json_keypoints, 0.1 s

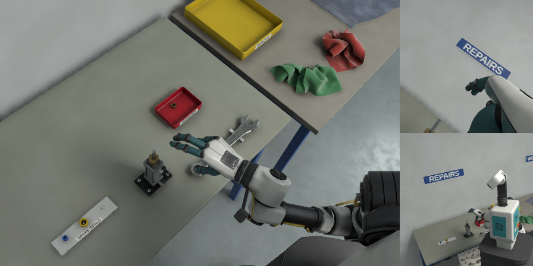R 399 -313 263, 71 -28 -65, 61 -22 76, 96, tips 15 -12 123, 24 105 124, 6 106 125, -10 40 66, -22 39 60. Base. Camera 408 134 1157, -3 -50 -86, -99 -13 11
{"arm": {"points": [314.1, -279.3, 341.0, 363.7, -300.4, 219.1, 434.3, -326.2, 307.5], "thumb": [14.8, -12.2, 122.9], "index": [24.2, 105.4, 124.2], "middle": [6.4, 106.2, 125.2], "ring": [-10.2, 40.5, 66.0], "little": [-21.5, 38.7, 59.9]}, "base": [0.0, 0.0, 0.000]}

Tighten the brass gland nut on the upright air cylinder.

{"arm": {"points": [314.4, -278.9, 339.2, 364.4, -299.8, 217.4, 434.8, -325.3, 306.0], "thumb": [14.9, -12.1, 123.1], "index": [24.1, 105.5, 124.1], "middle": [6.4, 106.3, 125.2], "ring": [-10.2, 40.5, 65.3], "little": [-21.1, 39.2, 59.6]}, "base": [0.0, 0.1, 0.000]}
